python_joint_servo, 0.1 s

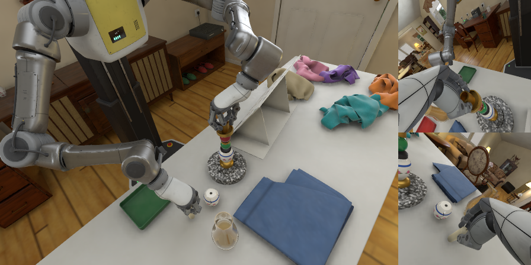R joints 12 49 -34 103 25 -53 38, 595 -367 864, 0 0 -100, 99 10 0, 14, tips 16 33 134, 25 62 135, 6 64 135, -11 47 61. L joints 78 14 -68 63 112 -76 -74, 615 -126 1032, 0 -1 -100, 66 75 0, 23, tips 15 -31 134, 26 -70 135, 6 -70 135, -11 -46 60. Torso joints 864. Camera 847 -565 1492, -44 56 -70, 85 51 -12
right.servo_j([0.204, 0.856, -0.587, 1.803, 0.434, -0.927, 0.661])
right.gripper.move(0.014)
right.move_thumb(0.016, 0.033, 0.134)
right.move_index(0.025, 0.062, 0.135)
right.move_middle(0.006, 0.064, 0.135)
right.move_ring(-0.011, 0.047, 0.061)
left.servo_j([1.367, 0.239, -1.191, 1.101, 1.957, -1.320, -1.286])
left.gripper.move(0.023)
left.move_thumb(0.015, -0.031, 0.134)
left.move_index(0.026, -0.070, 0.135)
left.move_middle(0.006, -0.070, 0.135)
left.move_ring(-0.011, -0.046, 0.060)
torso.move(0.864)

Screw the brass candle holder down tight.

right.servo_j([0.204, 0.856, -0.587, 1.805, 0.434, -0.929, 0.662])
right.gripper.move(0.000)
right.move_thumb(0.013, 0.041, 0.132)
right.move_index(0.025, 0.058, 0.134)
right.move_middle(0.006, 0.061, 0.134)
left.servo_j([1.379, 0.208, -1.184, 1.047, 1.965, -1.376, -1.345])
left.gripper.move(0.024)
left.move_thumb(0.015, -0.030, 0.134)
left.move_index(0.025, -0.071, 0.135)
left.move_ring(-0.011, -0.045, 0.061)
